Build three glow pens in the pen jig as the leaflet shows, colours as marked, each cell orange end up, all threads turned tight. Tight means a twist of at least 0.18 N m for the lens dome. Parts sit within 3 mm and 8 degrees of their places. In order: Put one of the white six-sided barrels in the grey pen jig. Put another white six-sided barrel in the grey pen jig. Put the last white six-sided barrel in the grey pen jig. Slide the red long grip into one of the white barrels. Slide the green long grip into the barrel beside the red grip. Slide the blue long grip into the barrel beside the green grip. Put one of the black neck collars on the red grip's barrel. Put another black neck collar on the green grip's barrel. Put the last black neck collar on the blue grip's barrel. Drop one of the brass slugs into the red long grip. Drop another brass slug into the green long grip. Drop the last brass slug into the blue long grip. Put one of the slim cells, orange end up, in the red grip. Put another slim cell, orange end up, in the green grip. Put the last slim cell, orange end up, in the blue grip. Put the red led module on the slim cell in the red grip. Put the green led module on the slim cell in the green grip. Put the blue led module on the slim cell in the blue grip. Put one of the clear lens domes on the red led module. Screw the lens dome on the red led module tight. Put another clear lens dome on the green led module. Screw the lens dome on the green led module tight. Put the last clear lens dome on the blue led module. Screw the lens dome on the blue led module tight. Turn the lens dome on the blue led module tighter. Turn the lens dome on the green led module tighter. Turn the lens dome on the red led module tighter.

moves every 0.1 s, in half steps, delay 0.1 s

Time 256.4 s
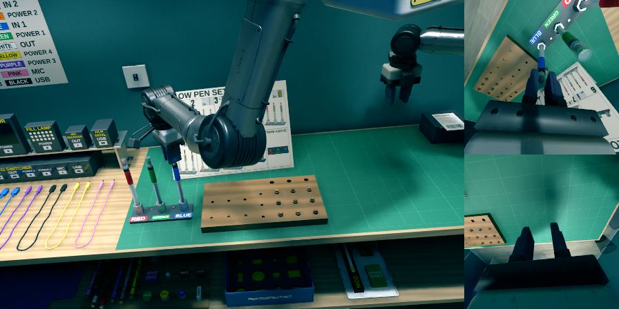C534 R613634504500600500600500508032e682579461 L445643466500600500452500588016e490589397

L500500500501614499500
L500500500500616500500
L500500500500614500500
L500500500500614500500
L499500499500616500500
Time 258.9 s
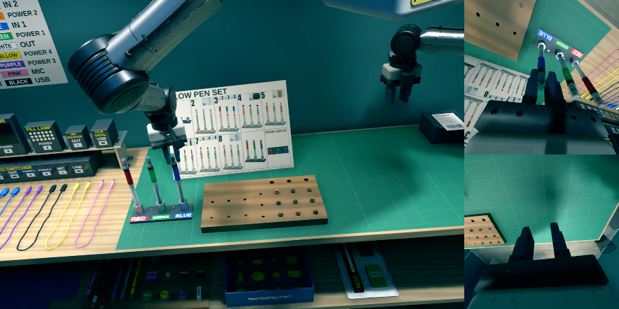C534 R613634504500600500600500508032e682579461 L445644466500600500402500479016e445552397

hold
hold
L500500500500500500511
hold
hold
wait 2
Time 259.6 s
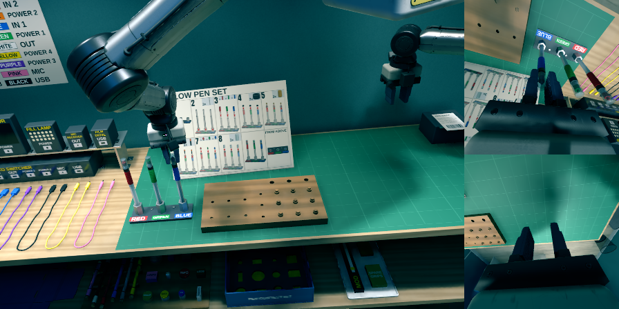C534 R613634504500600500600500508032e682579461 L445644465500600500401500486016e444552398

hold
L500502500500486500500
L500502500500458500500
L500500500500428500500
L500500500500404500500
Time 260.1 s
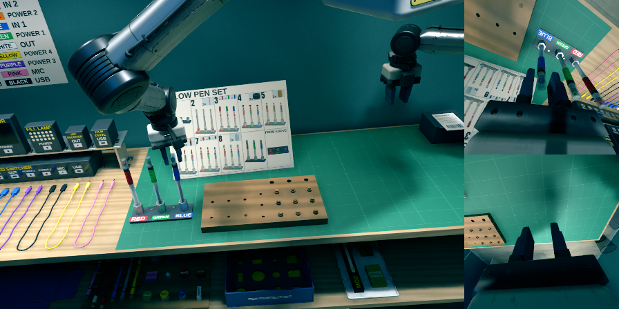C534 R613634504500600500600500508032e682579461 L445644466500600500405500467027e445553397

L500500500500392500500
L500500500500388500500
L500500500500388500500e520524486
L500500500500388500500
L501500499500388500500
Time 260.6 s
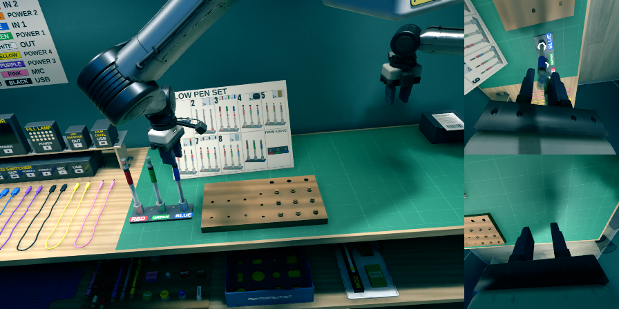C534 R613634504500600500600500508032e682579461 L445644466501600500473501404027e448557395

L500500500499388501500
L500500503499388501500
L501500501500388500500
L500500500500388500500
L499500499500388500500
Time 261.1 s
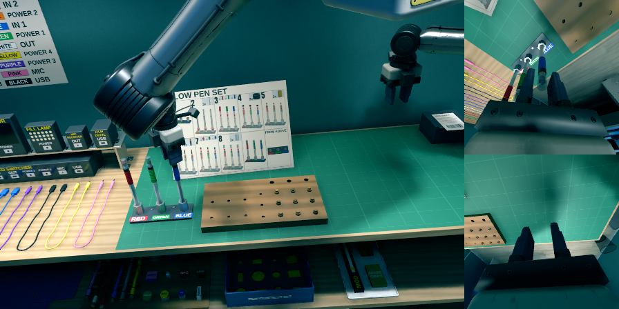C534 R613634504500600500600500508032e682579461 L445644466500600500566500425027e454563392

L500502500500388500500
L500500500500388500500
L500500500500388500500
L500500500500388500500e542536498
L500502500500388500500
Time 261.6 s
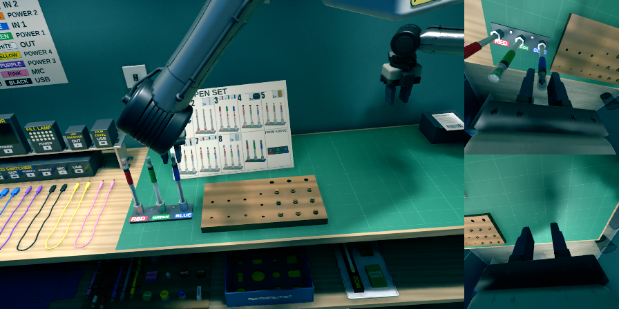C534 R613634504500600500600500508032e682579461 L445644466500600500600500504027e461570390

L501502501499388501500
L500500500499388501500
L500500500500388500500
L501500499500390500500
L500500500500388500500
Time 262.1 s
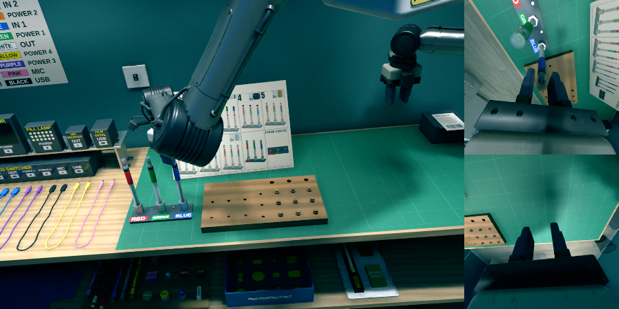C534 R613634504500600500600500508032e682579461 L445644466500600500541500591027e473579391

L500500500500388500500
L500502500500388500500
L501500501499388501500
L501500501499388501500
L500500503500388500500
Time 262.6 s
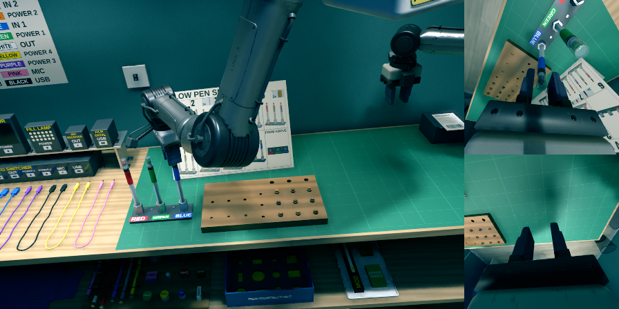C534 R613634504500600500600500508032e682579461 L445644466500600500446500584027e488588397

L500500500500388500500
L500500500500390500500e554520545
L500500500499390501500
L499500501499388501500
L500498503499388501500
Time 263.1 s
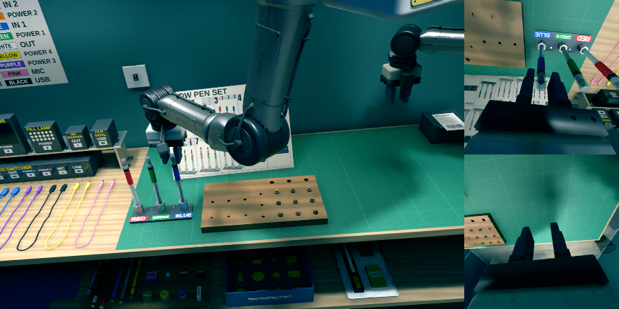C534 R613634504500600500600500508032e682579461 L445644465501600500400501500027e503594408

L500500503500398500500
L499498501500412500500e554496585
L499500501499438501500e547492580
L503500503499470501500
hold
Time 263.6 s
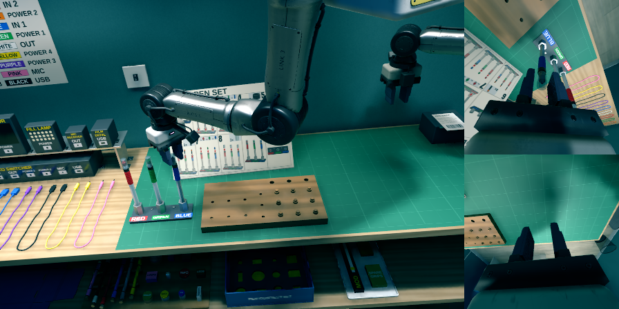C534 R613633504500600500600500508032e682579461 L446644466501600500427501432027e517594427

hold
hold
L501500501500502500486
L500500500
L500500500500500500500
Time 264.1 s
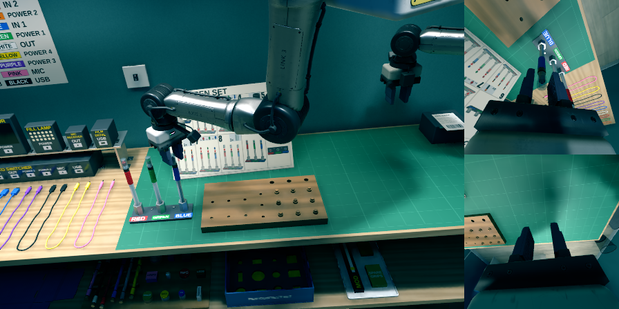C534 R613634504500600500600500508032e682579461 L445644466500600500427500432027e518594428

hold
hold
hold
hold
hold
L500500500500516500496
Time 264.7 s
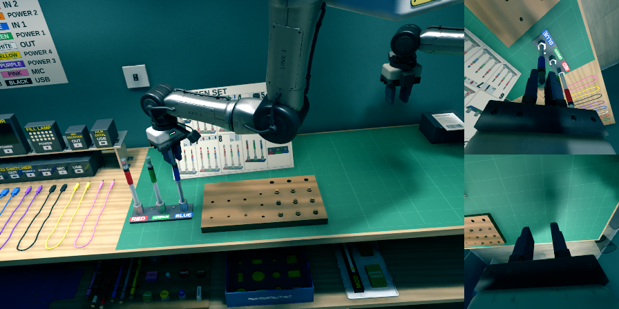C534 R613634504500600500600500508032e682579461 L445644466500600500427500431016e518594428

L500500500500542500500
L499500499500572500500
L499500499500596500500
L499500499500608500500e457502436
L500500500501612499500
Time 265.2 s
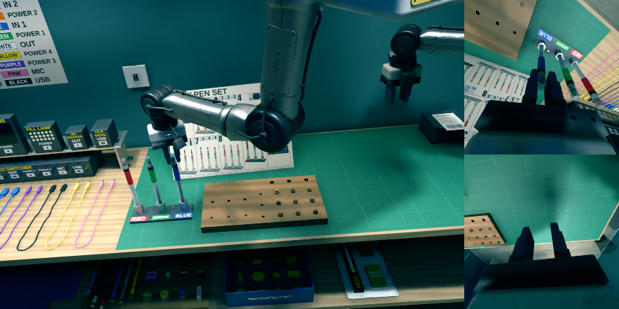C534 R613634504500600500600500508032e682579461 L445644466500600500402500480016e514595421

L499500499501612499500
L499500501500612500500e446490438
L499500501500612500500
L499500499500612500500
L499500499501612499500
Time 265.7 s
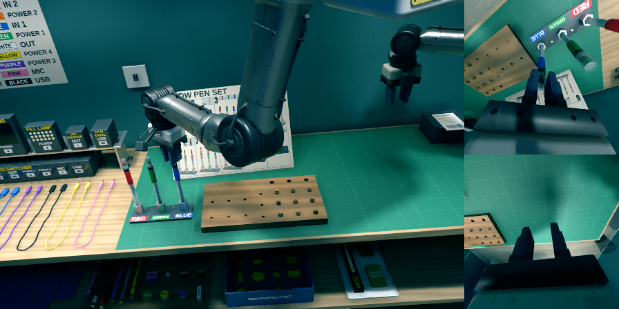C534 R613634504500600500600500508032e682579461 L445644466500600499424500565016e500593406

L500500500501612499500
L500500500500612500500
L500500500500612500500
L500500500500612500500
L497500500500612500500
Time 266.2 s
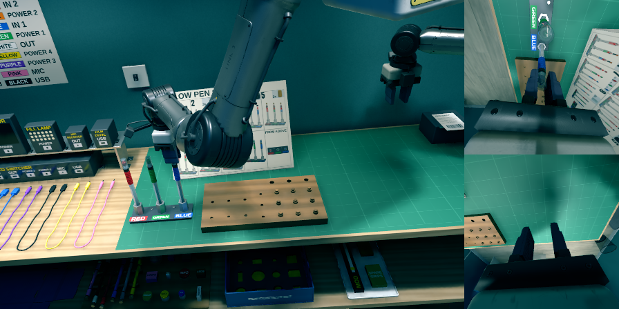C534 R613634504500600500600500508032e682579461 L445644466500600500522501597016e485587395

L499500501501612499500
L500500500500612500500
L500500500500612500500
L500500500500612500500
L499500501500610500500
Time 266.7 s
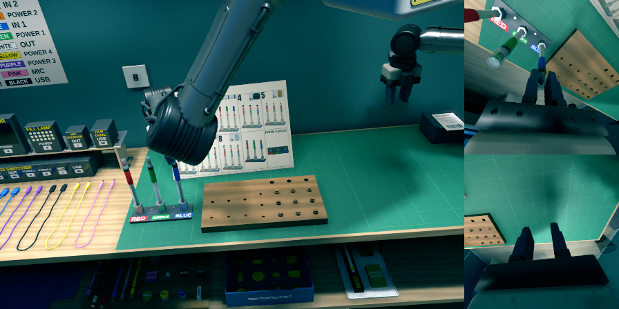C534 R613634504500600500600500508032e682579461 L445644466500600500594500534016e471578390

L500500500500610500500
L500500500500612500500
L500500500500612500500
L500500500500612500500
L500500500500612500500
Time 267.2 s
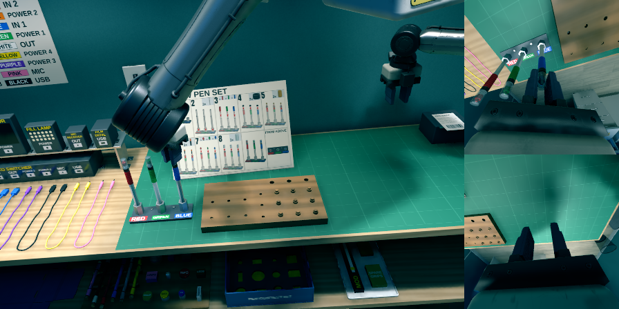C534 R613634504500600500600500508032e682579461 L445644466500600500580500440016e460569391

L500500500500612500500
L500500500500612500500
L500500500500612500500
L500500500500612500500
L500500500500612500500
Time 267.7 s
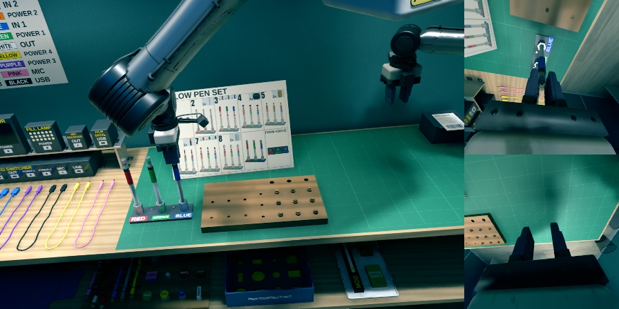C534 R613634504500600500600500508032e682579461 L445644466500600500493500400016e452561393

L500500500500612500500
L499500501500612500500
L500500500500612500500
L500500500500604500500
L500500500500590500500
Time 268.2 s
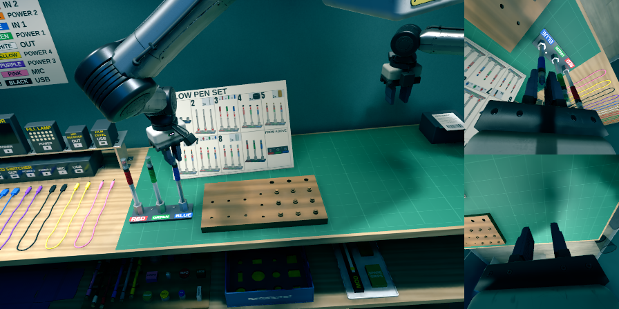C534 R613634504500600500600500508032e682579461 L445644466500600500413500451016e447556396

L500500500500562500500
L500500500500530500500
hold
hold
L500500500500498500511
hold
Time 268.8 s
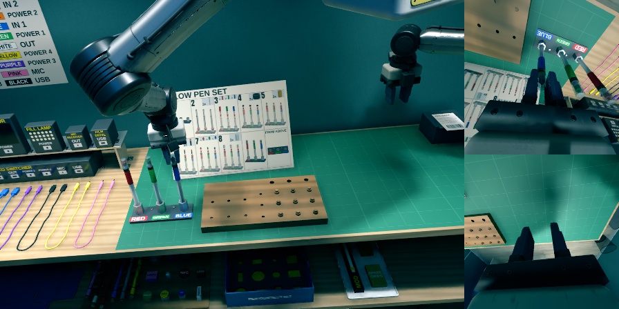C534 R613634504500600500600500508032e682579461 L445644466500600500401500487016e445554397

hold
hold
hold
hold
L500500500500496500500
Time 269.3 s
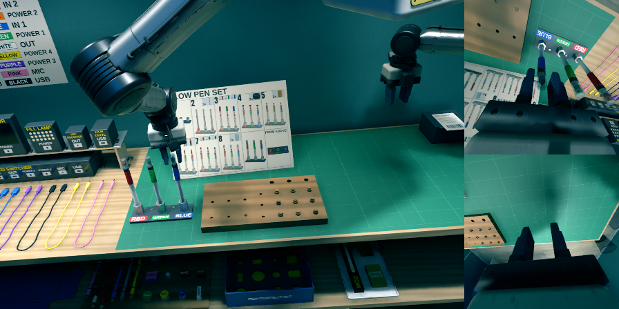C534 R613634504500600500600500508032e682579461 L445644466500600500401500486027e445554397

L500500500500472500500
L500500500500444500500
L500500500500418500500e514518489
L500500500500402500500
L500500500500392500500
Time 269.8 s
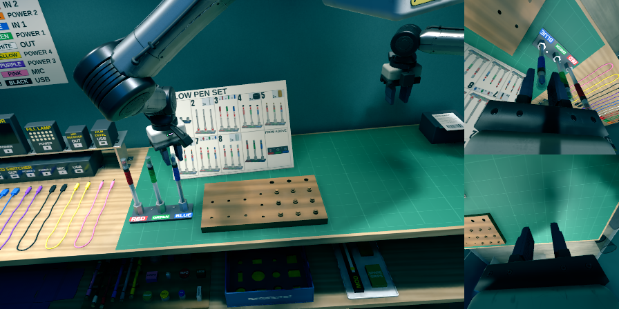C534 R613634504500600500600500508032e682579461 L445644466500600500416500445027e447555396

L499500501500390500500
L500500500500390500500
L500502500500390500500
L500500500500390500500
L500500500500390500500
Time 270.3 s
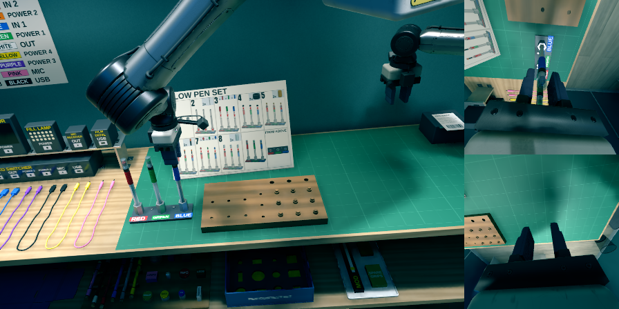C534 R613634504500600500600500508032e682579461 L445644466500600500499500400027e451560393

L500500500500392500500
L501502499499392501500e531530492
L500500500499392501500
L501500501500392500500
L499500501500392500500
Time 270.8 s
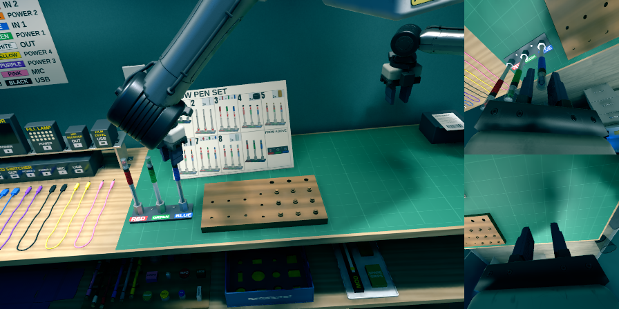C534 R613634504500600500600500508032e682579461 L445644466500600500576500435027e458567391

L500500500500390500500
L500500500500390500500
L500500500500390500500
L500502500500390500500
L500500500500392500500
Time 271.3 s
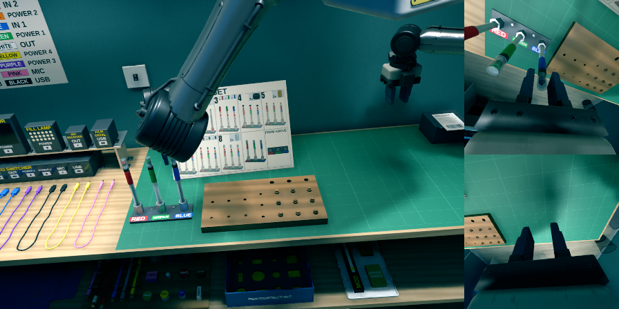C534 R613634504500600500600500508032e682579461 L445644466500600500594500535027e467575390

L501500499500392500500
L500500500499392501500
L501502501499390501500
L501502501500390500500
L500500500500392500500
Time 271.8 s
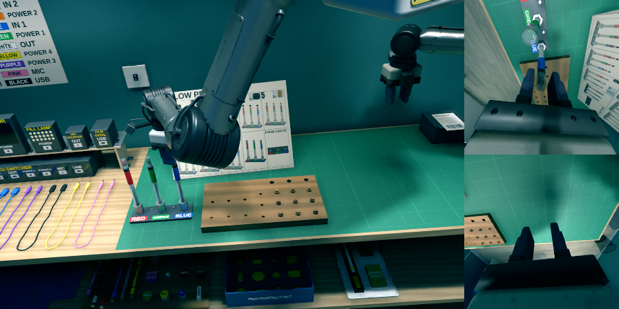C534 R613634504500600500600500508032e682579461 L445644466500600500533500594027e480584393

L500500500500392500500
L500500500500392500500
L500500500500390500500
L500500500499390501500
L501500501499394501500
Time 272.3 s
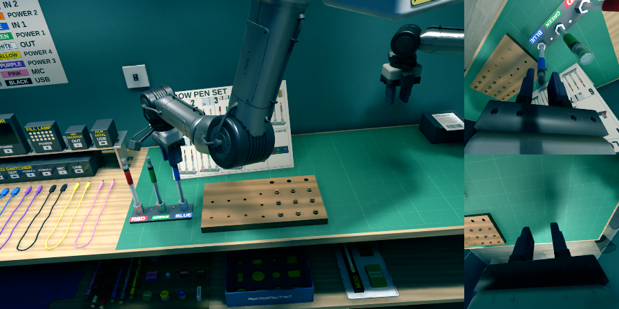C534 R613634504500600500600500508032e682579461 L445644465501600500441500580027e495591401

L501500501500408500500
L499500501500426500500
L497500500499456501500
L500500500
hold
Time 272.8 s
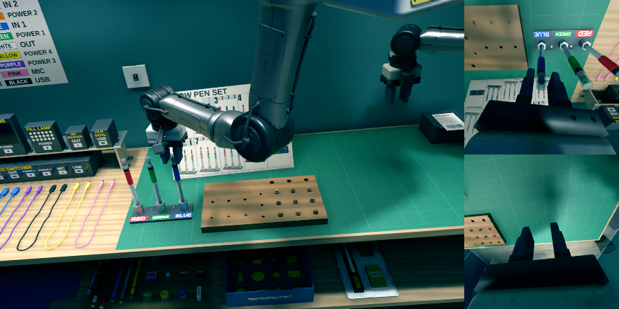C534 R613634504500600500600500508032e682579461 L445644466501600500402500521027e507595412

hold
L499498501500500500486
hold
L500500500
hold
hold
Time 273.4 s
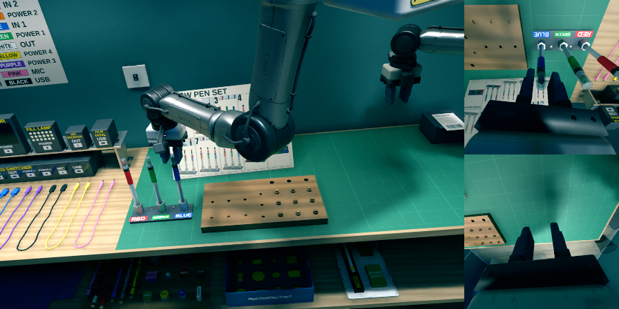C534 R613634504500600500600500508032e682579461 L445644466500600500402500520026e507595412

hold
L500500500500504500500
L500500500500528500500
L500500500500556500496
L500500500500584500500
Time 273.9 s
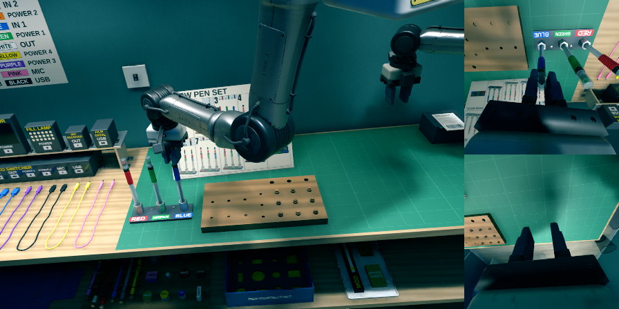C534 R613634504500600500600500508032e682579461 L445644466500600500404500527016e506594411

L500500500501600499500e446486449
L499500499501608499500
L499500499500608500500
L500500500500608500500
L500500500500608500500
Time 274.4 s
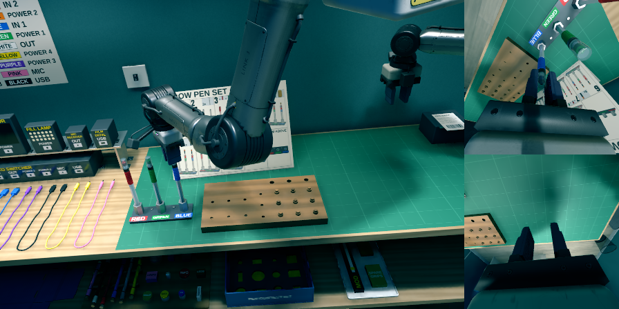C534 R613634504500600500600500508032e682579461 L445644466500600500457500590015e493591400

L500500500500610500500
L500500500500610500500
L499500501500608500500
L499500501500608500500
L500500500500608500500
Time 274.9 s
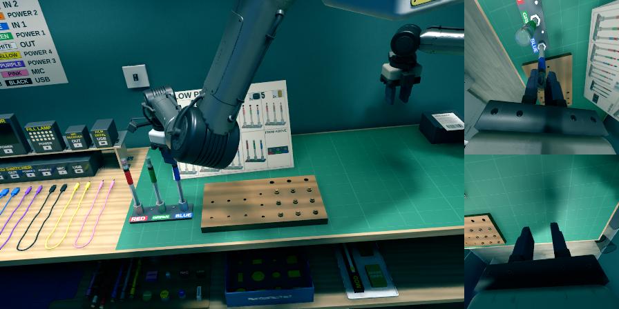C534 R613634504500600500600500508032e682579461 L445644466500600500551500586015e478583392

L500500500500608500500
L500500500500610500500
L500500500500610500500
L499500499500608500500
L500500500500608500500
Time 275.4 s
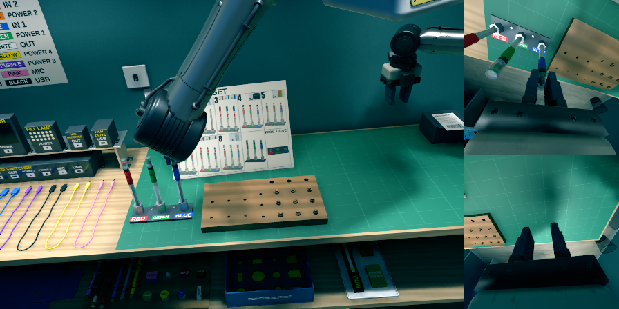C534 R613634504500600500600500508032e682579461 L445644466500600500600500507015e465574390

L499500501500610500500
L499500501500610500500
L500500500500608500500
L500500500500608500500
L500500500500610500500
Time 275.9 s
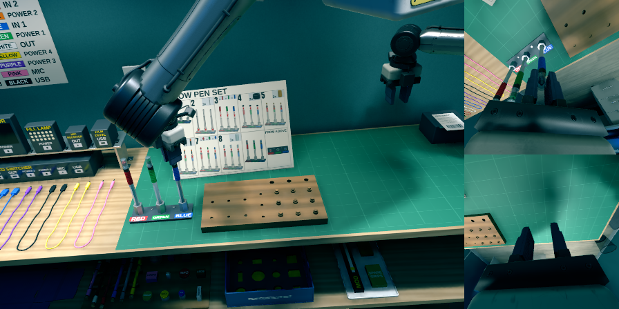C534 R613634504500600500600500508032e682579461 L445644466500600500562500422015e456565391

L500500500500610500500
L500500500500610500500
L500500500500608500500
L500500500500608500500
L500500500501610499500
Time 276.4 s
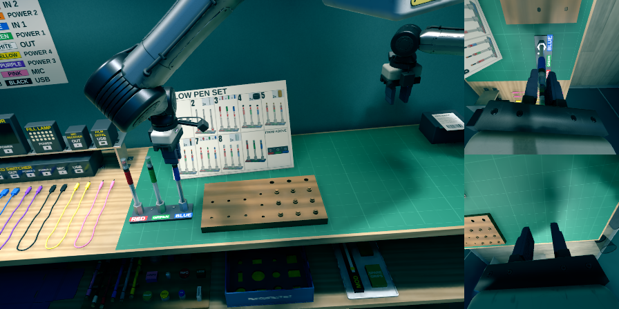C534 R613634504500600500600500508032e682579461 L445644466500600500470500405015e450559394

L500500500500610500500
L500500500500606500500
L500500500500594500500
L500500500501576499500
L500500500500544500500
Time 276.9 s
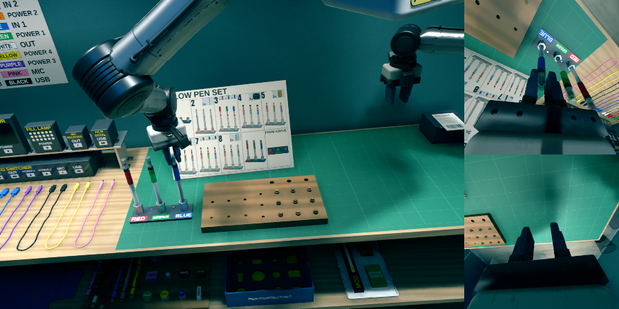C534 R613634504500600500600500508032e682579461 L445644466500600500406500467015e446554397

L500500500500518500500
hold
hold
R497500494500492500497 L500500500500498500515
R492500489500482500500 L500500500500494500500
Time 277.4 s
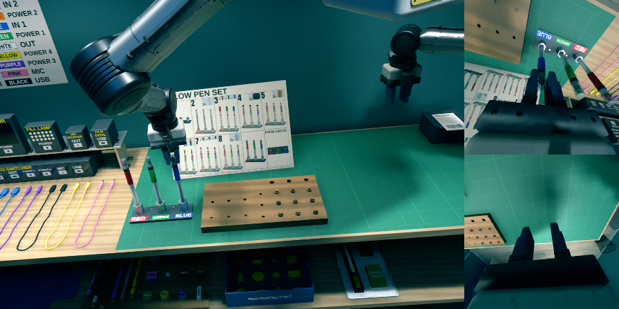C534 R613634504500600500600500508032e682579461 L445644466500600500401500487015e445553397

R489500483500472500500 L500500500500474500500
R485500478500466500500 L500500500500448500500
R485500476500462500500 L500500500500424500500
R483500477500462500500 L500500500500408500500e516520488
R485500478500462500500 L499500501500400500500
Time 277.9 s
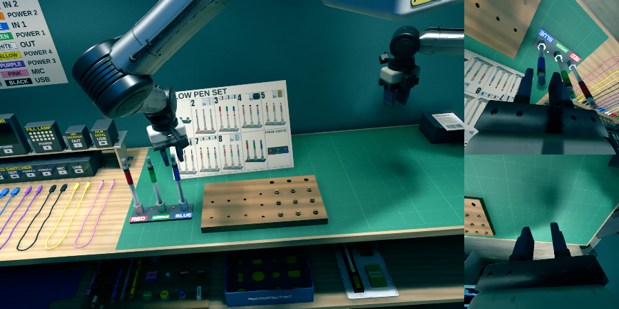C534 R610634500500600500596500529032e683578464 L445644465500600500407500462030e446555396

R483500477500462500500 L500500500500400500500
R485500476500462500500 L499500501501400501500
R483500477499462501500 L500500500500400500500
R485500476499462501500 L503500500500400500500
R483500477500462500500 L500500500500402500500
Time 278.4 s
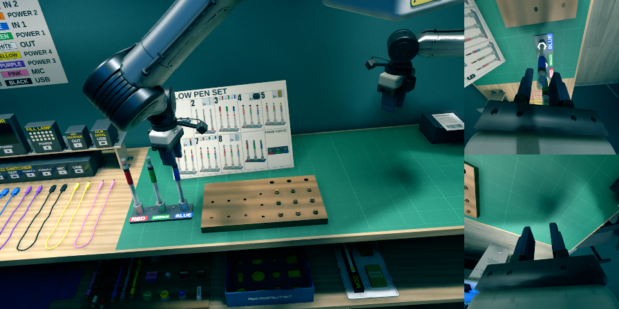C534 R606634494500600501580499560029e683578469 L445644466500600500470500405030e451560393

R483500477500462500500 L500500500500412500500
R486500477500462500500 L500496500500430500500
R486500477500464500500 L503472500500460500500
R485500476500464500500 L511450500501484499500
R481500477500462500500 L548458498506494492500
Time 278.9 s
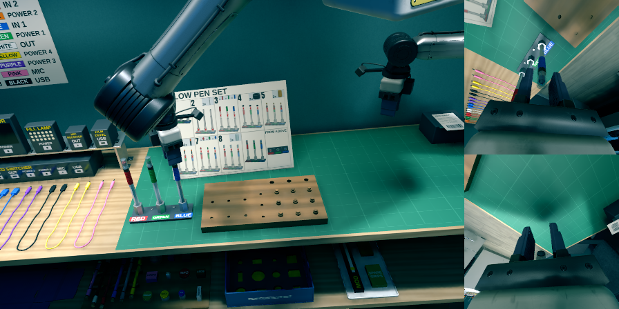C534 R602634489500600500556500583029e682578473 L445644466500600500543500410030e454563391

R483500477500462500500 L591484499513494485500
R488500476499462499500 L620506498516492479500e530520465
R486500477500462500500 L622510500516492479500
R482500478500462500500 L620512501516492479500
R483500477500462500500 L622512500517490481500
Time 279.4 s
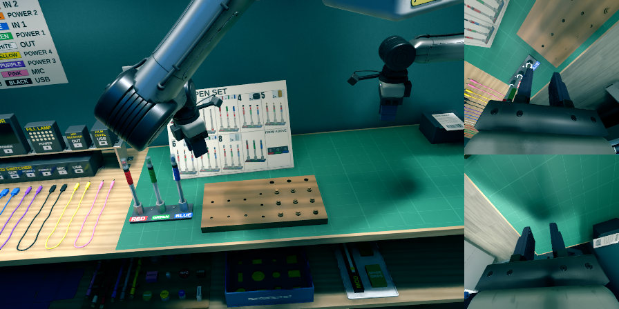C534 R598634482500600500525500597029e679580477 L464638465511599509550503413030e457564383

R485500476499464501500 L622512497517490481500
R485500476499462501500 L622512497517490478500
R485500476500462500500 L619512500517492478500
R483500477500462500500 L619512500516492479500e566534473
R486502477500464500500 L620514498517492481500e574536473
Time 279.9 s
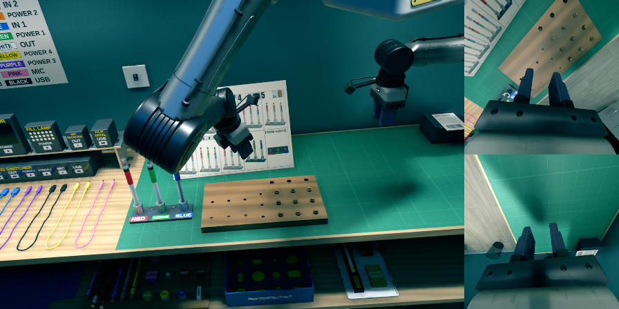C534 R594634477500600500491500600029e675581481 L495641464527593525558505419030e469571376

R488500479500464500500 L619516500517490481500
R488500481500470500500 L617520498517490481500
R489500486500480500500 L616522499516490479500
R496500493499490499500 L617524498516492479500
L615526498517492481500
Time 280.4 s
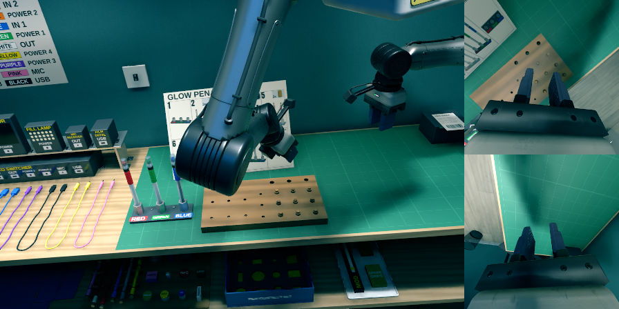C534 R590634471500600500461500592029e671583483 L529645463541581542566505425030e488580370

L615524498517490481500e579520490
L615524498517490481500e578518494
L616524497516490479500e569518503
L615524498516492479500e556518512
L613524497517492481500
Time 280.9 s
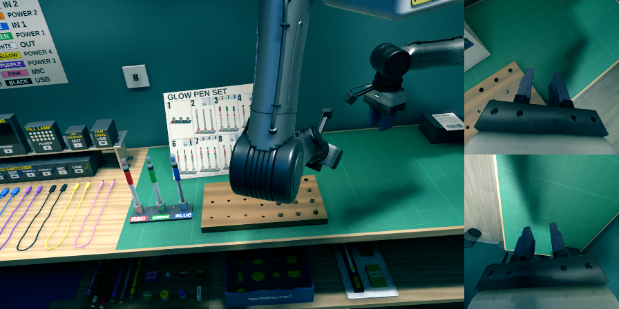C534 R590634471500600500460500592029e670583483 L558652462551565557573503431030e507585368

R500500500 L606524498517492481500
L579530499512494486500
L542534501506496492500
L516524499
L503510500
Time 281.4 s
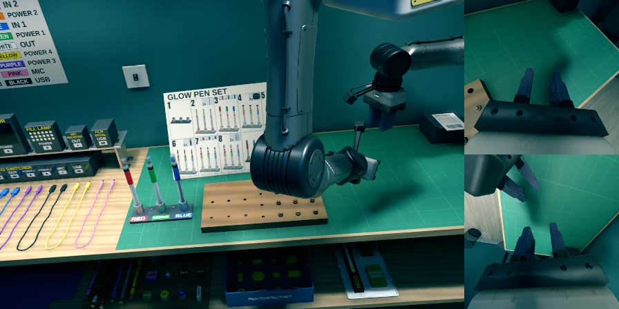C534 R590634471500600500460500592029e670583483 L581659461555550567577500436030e514590377

L501502499500500500500
hold
hold
hold
B502504504
B505511511
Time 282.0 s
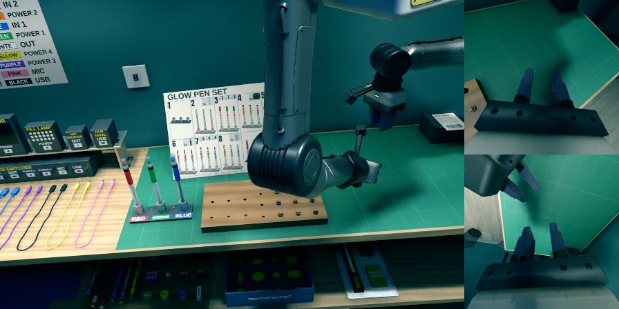C534 R590634471500600500460500592029e670583483 L582661461555550567577500437030e514591379

B510519520
B515527528
B519534535
B524540542
B529545549
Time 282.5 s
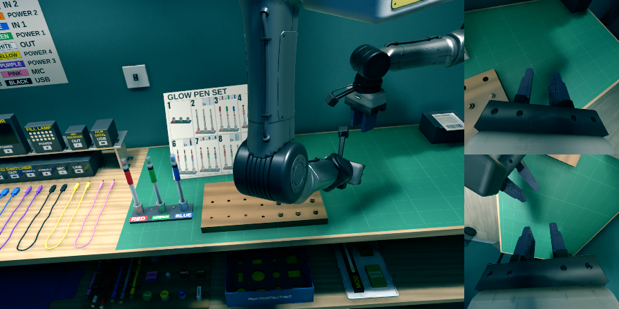C534 R575634471500600500453500588029e654583490 L568661461550550571582500443030e506591374

B533550555
B538554559
L497500497 B543555561
B548555564
B551553565
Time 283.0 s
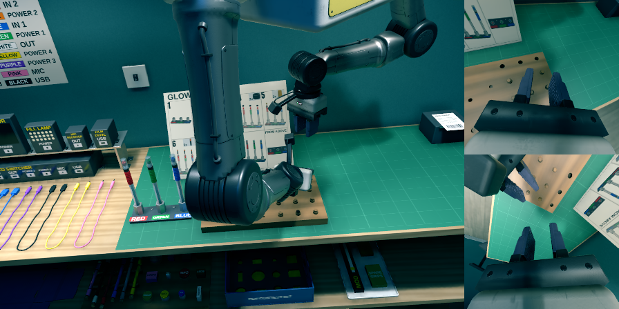C534 R535634472500600500437500577029e609583506 L530661460535550579591500460030e486591362

B553551565
B554548564
B554544562
B552538559
B550532554
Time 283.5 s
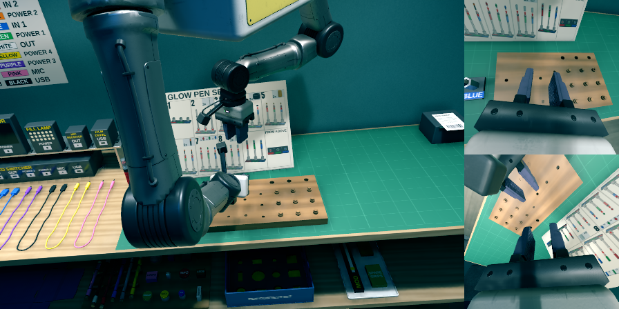C534 R487634470500600500421500561029e552583520 L484661458516550585598500481030e465591353

B546527549
B540523543
B534518536
B528513528
B520508520
